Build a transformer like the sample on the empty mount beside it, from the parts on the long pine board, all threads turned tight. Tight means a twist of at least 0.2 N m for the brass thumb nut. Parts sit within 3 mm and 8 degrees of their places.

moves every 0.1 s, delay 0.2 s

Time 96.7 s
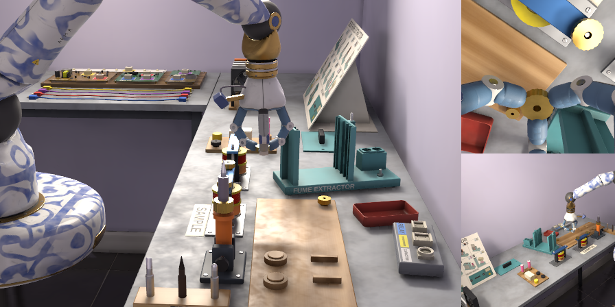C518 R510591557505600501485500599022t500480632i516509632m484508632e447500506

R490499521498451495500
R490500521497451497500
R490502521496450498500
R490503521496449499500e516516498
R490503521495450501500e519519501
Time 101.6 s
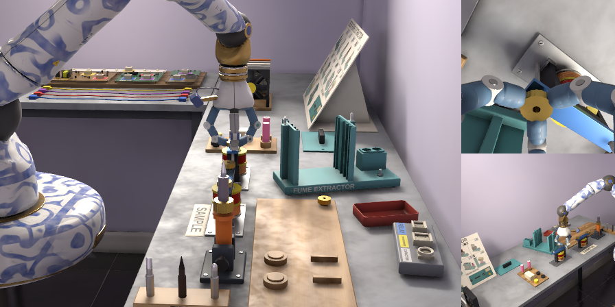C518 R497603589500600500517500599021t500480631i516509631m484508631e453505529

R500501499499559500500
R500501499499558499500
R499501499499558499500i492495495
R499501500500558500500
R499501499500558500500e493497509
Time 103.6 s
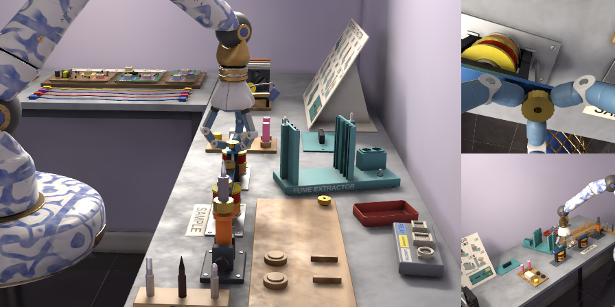C518 R496603588500600500492500400027t500477632i519511632m482509632e440500546

R500500500501442501500i501501500m498502500
R500500499501442501500t500500501e511503485
R500499500501441500500i501501501m499501501
R500499500501441500500
R500500500500442501500
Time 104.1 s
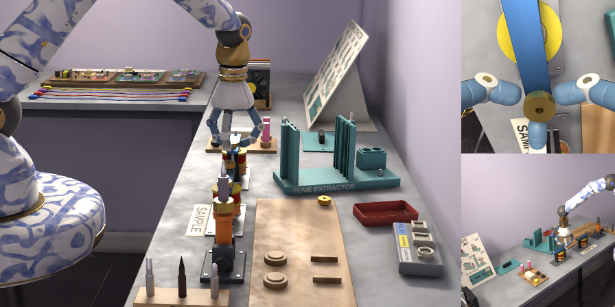C518 R496603588500600500586500449032t500476632i521512632m479512632e445501539

R500500500500442501500
R500500500501441501500
R500500499501442501500
R500499500501442500500
R500499500501442500500e512507486
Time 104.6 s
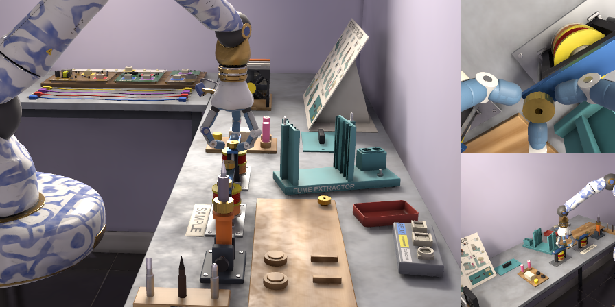C518 R496603589500600500583500555033t500475632i521512633m478512633e449503533

R500500500500441500500
R501500500500442500500
R500500501500443501500
R500500500501443501500
R500499499501441500500
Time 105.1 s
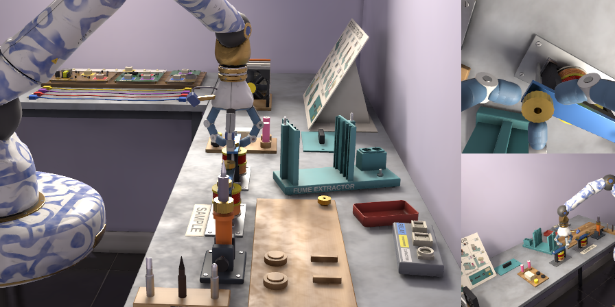C518 R496603589500600500487500599033t500475632i521512633m478512633e455507526

R500499500501442500500e511513487
R500500500500442500500
R500500500500442500500
R499499500500442500500
R500500500500442501500t500503501i497499500m503499500
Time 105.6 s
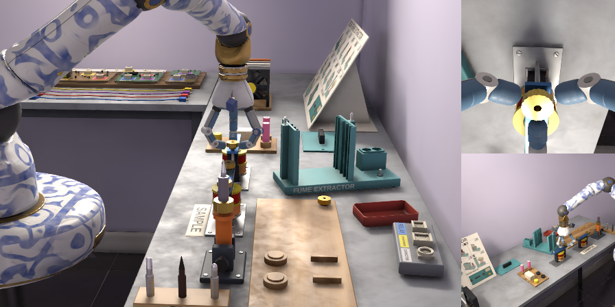C518 R496603589500600500405500532033t500475632i521512633m478512633e461514520

R500500500501442501500t500505501i496498500m505498500e512516490
R500500500501446500500i496497500
R500500500500467500500t500504500i496497500m505497500
R500500500500489500500t500501500i496497500m505497500
Rt500500499i498499499m502499499
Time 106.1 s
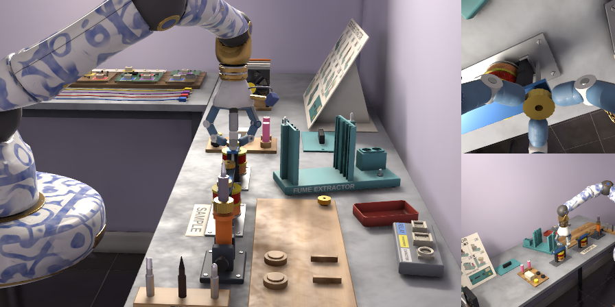C518 R496602589500600500424500435025t500480633i518510633m482510633e466520515

R500500500500500500500t500503497i494496495m505497496
Rt500507496i490494493m509495493
R500500500500504500500t500505497i492495495m507496495
R500499500500525500500t500505497i492494495m508496495
R500499500500547499500t500504498i494495496m507497496e493489506
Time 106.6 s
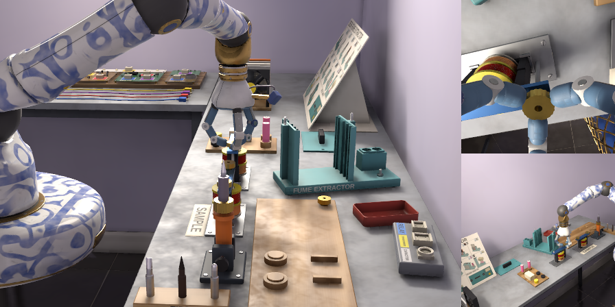C518 R496603589500600500426500432022t500481632i516510632m484509632e466520515

R500499500499556499500i492495495m507496495
R500499500500559500500t500505497i491496494m508495494
R500499500500559500500t500506496i490495493m508494494
R500499500499558500500i489495493m508493494
R500499500499558500500e491489510
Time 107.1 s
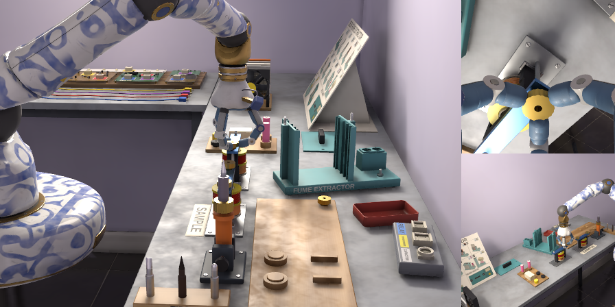C518 R496603589500600500402500518022t500481632i517509632m485510632e461513520

R500499500500559499500
R500499500500558499500
R499499500499558500500
R499499500500559500500
R499499499500558500500
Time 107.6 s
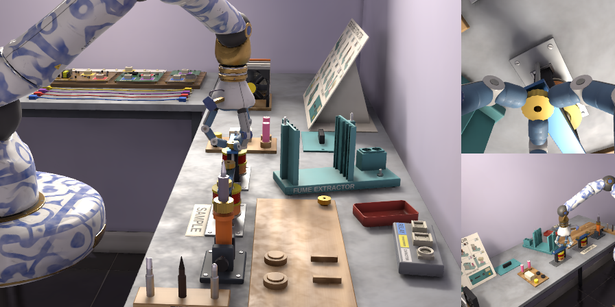C518 R496603589500600500472500596021t500481632i516508632m485509632e455507527

R499499499499558500500e491494510
R499499500499558500500
R499499500500558499500
R499499500500559499500
R499500500499558500500
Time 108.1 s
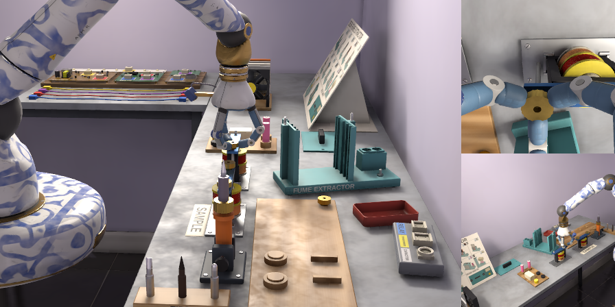C518 R497603589500600500574500567021t500481632i516508632m484509632e449503533

R499499500499558500500
R499499500499559499500
R499500500500558499500
R499500500500558500500e493498509
R499499500499558500500
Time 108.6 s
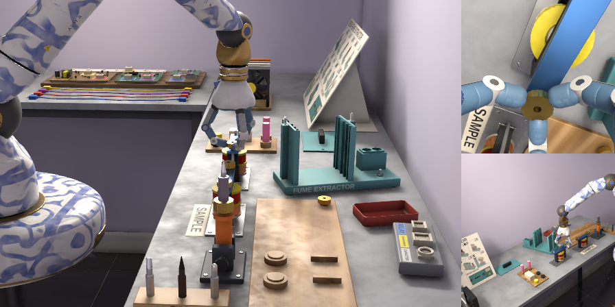C518 R497603589500600500593500462021t500481632i516509632m484509632e444501540

R499499501499558500500
R499500501499558499500
R499500501499558499500
R499499501499558499500t500504498i492497496m507495496
R500499500499558500500t500501500i497499499m502498499
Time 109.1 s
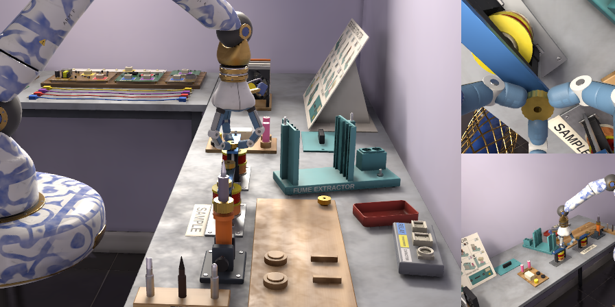C518 R496603588500600500507500400021t500481631i516509632m484509632e440500546

R500500500500550500500t500499500i500500499m499500500
R500500500500509500500t500499500i501500500
R500500500500465500500t500498499i501501499m499501499
R500500500500444500500t500498499i501501499m498501499
R500500500500442500500t500496500i503501500m497502500
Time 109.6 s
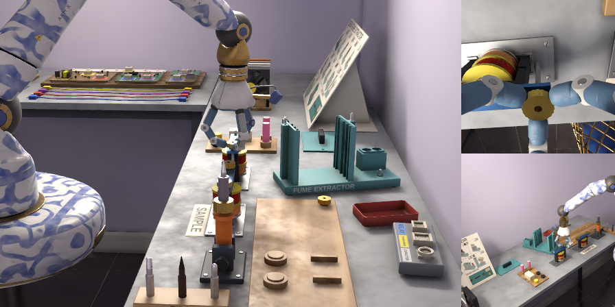C518 R496603589500600500450500413025t500479632i518510632m483509632e438500549

R500500500501442500500t500497500i503501500
R500500500501441501500
R500499500500442501500t500499500i501501500
R500500500501442500500t500500501m499501501
R499500500501442500500
